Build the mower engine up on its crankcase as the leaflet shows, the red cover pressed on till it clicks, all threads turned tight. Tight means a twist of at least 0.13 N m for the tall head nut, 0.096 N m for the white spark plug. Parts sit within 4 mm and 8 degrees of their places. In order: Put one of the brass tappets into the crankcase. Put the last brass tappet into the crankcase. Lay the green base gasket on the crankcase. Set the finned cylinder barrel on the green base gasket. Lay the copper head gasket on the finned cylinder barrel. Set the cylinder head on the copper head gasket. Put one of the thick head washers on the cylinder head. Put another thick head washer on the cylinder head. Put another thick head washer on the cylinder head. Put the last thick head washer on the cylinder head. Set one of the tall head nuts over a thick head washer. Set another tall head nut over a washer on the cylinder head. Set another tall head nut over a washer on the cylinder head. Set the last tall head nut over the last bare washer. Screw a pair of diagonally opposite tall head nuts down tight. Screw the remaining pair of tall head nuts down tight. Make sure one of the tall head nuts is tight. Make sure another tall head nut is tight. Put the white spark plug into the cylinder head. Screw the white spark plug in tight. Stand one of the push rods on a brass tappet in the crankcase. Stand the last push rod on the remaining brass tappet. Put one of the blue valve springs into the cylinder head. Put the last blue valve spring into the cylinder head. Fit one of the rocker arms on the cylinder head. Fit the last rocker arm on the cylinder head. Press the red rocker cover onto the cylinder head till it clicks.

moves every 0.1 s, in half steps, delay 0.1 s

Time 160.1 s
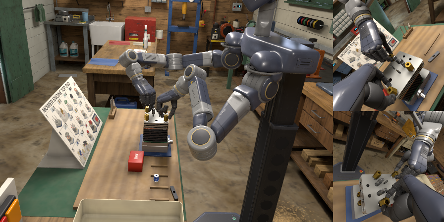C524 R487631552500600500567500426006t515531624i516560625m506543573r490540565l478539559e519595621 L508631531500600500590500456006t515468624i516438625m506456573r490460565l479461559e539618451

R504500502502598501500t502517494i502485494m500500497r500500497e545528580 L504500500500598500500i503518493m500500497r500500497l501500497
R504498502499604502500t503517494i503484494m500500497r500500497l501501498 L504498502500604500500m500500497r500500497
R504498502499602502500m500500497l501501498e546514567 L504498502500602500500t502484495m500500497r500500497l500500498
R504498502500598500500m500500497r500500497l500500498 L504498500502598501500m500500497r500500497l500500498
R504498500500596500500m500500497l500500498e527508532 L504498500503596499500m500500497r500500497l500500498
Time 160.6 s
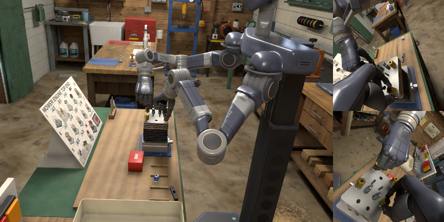C524 R487631552500600501481501402004t514532623i516560625m507544568r490540560l479540555e531600639 L508631531499600500517500401005t514467623i516439625m506456568r490460561l479460555e542615444

R507500499499598502500m500500497r500501497l500500498e523546504 L503498499501598498500
R505498498499590502500t502511497i501488496r500500498e513572475 L504498500500590500500t502488497i501513496l500500499
R504498500499556502500t501503499i500497499m500500501r500500501l500500501 L504498500500554500500t501497499i500504499m500500501r500500501l500500501
R505498498499512502500t500499500i500501500m500500502 L503498499500510500500t500501500i500499500
R505498498500460500500t500498500i500502500e499490506 L503500499499458502500t500501500i501497500
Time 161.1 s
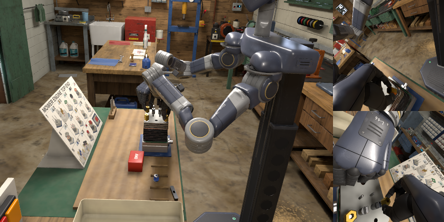C524 R487631552500600500428500430006t514532624i516561625m507543566r490540559l478540554e534610637 L508631531500600500458500409006t514468624i515438625m507456567r490460559l478460554e534610451

R504498500500420500500t501498500i501502500 L503500499499418502500t500502500
R500498500500402500500 L503498499500400500500i500498500
R500500500500396500500 L502498501500396500500m500500502r500500501l500500501
R500498500497396501500t500499500 L502500501502396501500t501502500i499499500r500500503l500500502
R500498500497396501500t501500501i499501500m500500506r500500505l501499504e452464445 L502500501502396501500t501499500m500500506r500500506l501501504
